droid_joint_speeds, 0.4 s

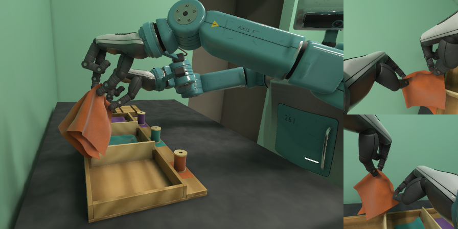R joints 89 26 -66 93 6 -68 101, 760 -100 963, 67 33 -66, 73 -47 50, 0, tips 15 30 124, 18 43 123, 7 44 66. L joints 112 3 -75 51 56 -44 18, 792 -38 1014, 49 -11 -86, -71 53 -47, 0, tips 15 -28 124, 18 -44 123, 7 -44 67. Torso joints 141. Base. Camera 817 428 1087, -39 -88 -28, -92 38 7

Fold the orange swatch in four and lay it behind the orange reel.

[-0.11, 0.13, -0.02, -0.07, -0.09, 0.27, -0.05, 1.00, 0.000, 0.000, 0.000, 0.000, 0.000, 0.000, 0.000, 0.000, 0.000, -0.08, -0.14, -0.13, -0.15, -0.17, 0.21, 0.28, 1.00, 0.000, 0.000, 0.000, 0.000, 0.000, 0.000, 0.000, 0.000, 0.000, 0.002, 0.000, 0.000, 0.000]
